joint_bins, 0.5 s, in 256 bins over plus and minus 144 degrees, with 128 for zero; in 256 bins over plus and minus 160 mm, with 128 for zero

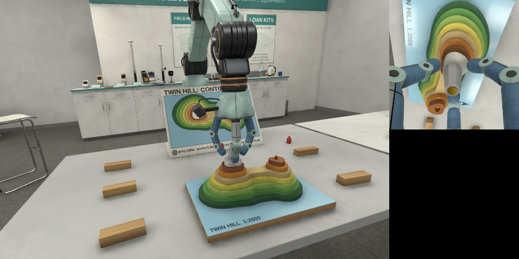R joints 9 52 68 1 56 -169, 627 -99 935, 0 0 -100, -94 35 0, 40, tips 0 -28 146, 24 14 146, -24 13 146. Torso joints 322. Base. Camera 1024 -304 1128, -92 25 -28, 28 96 -5

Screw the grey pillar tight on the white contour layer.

128 128 128 128 128 128 14 128 141 128 117 122 128 139 122 128 128 128 128 128
